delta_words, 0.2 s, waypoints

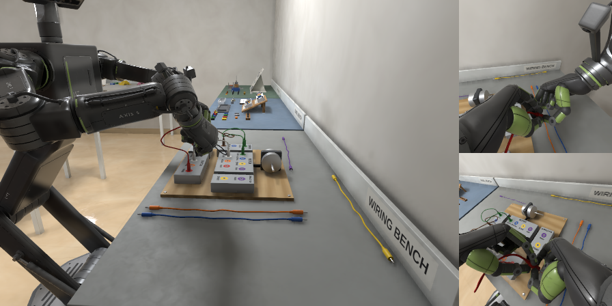R -100 240 752, -45 67 59, 89 38 25, 1, tips 18 35 106, 19 56 108, 7 45 62, -10 43 56, -22 42 51. L -97 216 763, 0 79 -62, -100 3 5, 1, tips 15 -37 123, 24 -55 125, 6 -53 125, -10 -40 59, -21 -40 53. Base. Camera 407, 0 33 94, 100 0 0

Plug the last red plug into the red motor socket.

R right 0 open 1t500498500i500502500m500499501r500500500l500500500 L right 0 close 1t501484494i498509497m499508496r500499499l500500499 B500500500
